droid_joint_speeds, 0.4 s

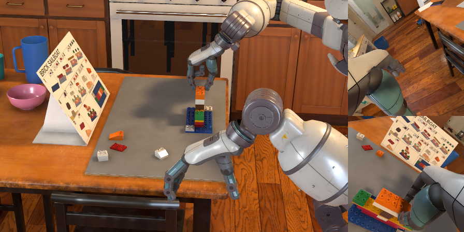R joints 125 64 -84 134 58 -83 73, 638 -209 141, 0 -2 -100, 100 -3 0, 12, tips 22 36 153, 23 81 155, 8 56 79. L joints 44 71 25 110 72 -90 11, 621 594 229, 0 0 -100, -100 0 0, 119, tips 21 13 152, 30 -130 154, 6 -130 154. Torso joints 284. Base. Camera 632 1672 969, 5 -89 -45, -100 -6 1

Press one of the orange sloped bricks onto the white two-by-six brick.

[-0.03, 0.00, -0.01, 0.00, -0.03, 0.02, 0.01, 1.00, 0.000, 0.000, 0.000, 0.000, 0.000, 0.000, 0.000, 0.000, 0.000, 0.00, 0.00, -0.01, 0.00, 0.00, 0.00, 0.00, 0.00, 0.000, 0.000, 0.000, 0.000, 0.000, 0.000, 0.000, 0.000, 0.000, 0.001, 0.000, 0.000, 0.000]
